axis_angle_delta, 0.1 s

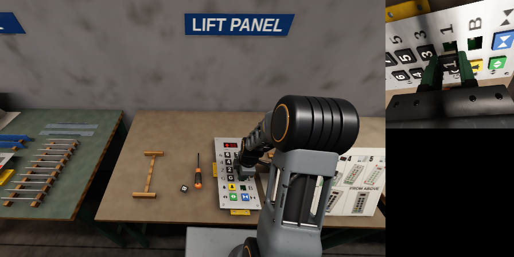R 409 -31 81, 0 0 -100, -100 0 0, 29. Base. Camera 20 170 758, 70 3 -72, 4 -100 0

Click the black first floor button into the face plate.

position: -0.2 -0.3 -0.4; gripper: 0.0
base: 0.0 0.0 0.0
